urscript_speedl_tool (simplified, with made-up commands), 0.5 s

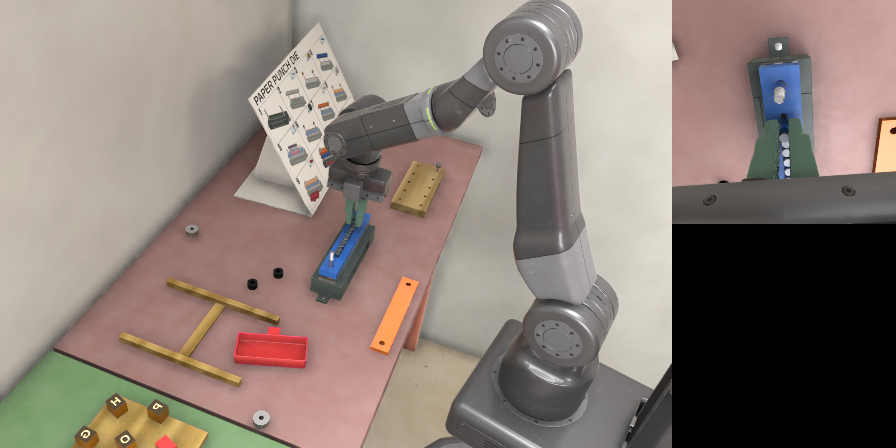R 96 822 984, 0 100 0, 93 0 -37, 8. Base. Camera 908, 5 65 76, 100 -7 0

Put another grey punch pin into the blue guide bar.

speedl(in_tool([0.000, 0.001, 0.020, 0.00, 0.00, 0.00]), a=5)
rq_move(255)
set_base([0.000, 0.000, 0.000])
